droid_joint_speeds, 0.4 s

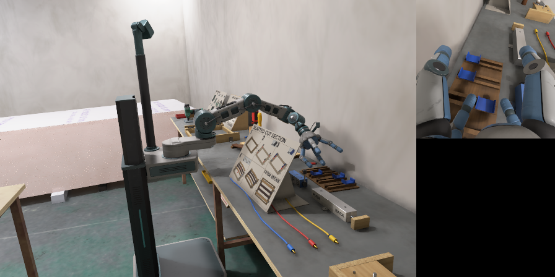R joints 5 1 65 57 61 26 162, 710 -336 101, 5 -80 -60, -84 30 -46, 133, tips 0 -94 158, 93 0 158, 0 58 158, -41 0 157. Torso joints 573. Base. Camera -111 -1542 597, 22 94 -25, 97 -24 -7

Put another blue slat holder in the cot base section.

[-0.01, 0.00, 0.16, 0.00, -0.06, -0.07, 0.15, 0.17, 0.000, 0.000, 0.000, 0.000, 0.000, 0.000, 0.000, 0.000, 0.000, 0.000, 0.000, 0.000, 0.000, 0.000, 0.000, 0.000]
